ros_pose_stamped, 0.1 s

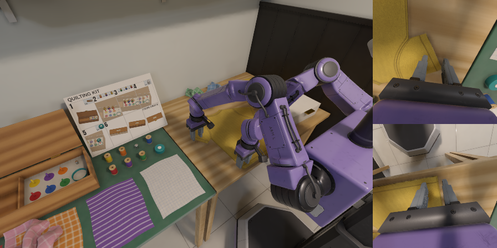R 301 164 25, 0 0 -100, -1 100 0, 36. L 553 243 24, 0 0 -100, -1 100 0, 36. Base. Camera 7 636 717, 63 -39 -67, -53 -84 -2
right_pose: {position: {x: 0.3015, y: 0.1640, z: 0.0246}, orientation: {x: -0.006, y: 1.000, z: -0.001, w: 0.000}}
right_gripper: {position: 0.0363}
left_pose: {position: {x: 0.5531, y: 0.2433, z: 0.0245}, orientation: {x: 0.003, y: -1.000, z: 0.000, w: 0.001}}
left_gripper: {position: 0.0362}
base: {forward: 0.0000, left: 0.0000, turn_left: 0.000}

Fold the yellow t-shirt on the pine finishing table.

right_pose: {position: {x: 0.2996, y: 0.1639, z: 0.0116}, orientation: {x: -0.006, y: 1.000, z: 0.000, w: 0.001}}
left_pose: {position: {x: 0.5527, y: 0.2431, z: 0.0116}, orientation: {x: 0.003, y: -1.000, z: 0.000, w: 0.000}}
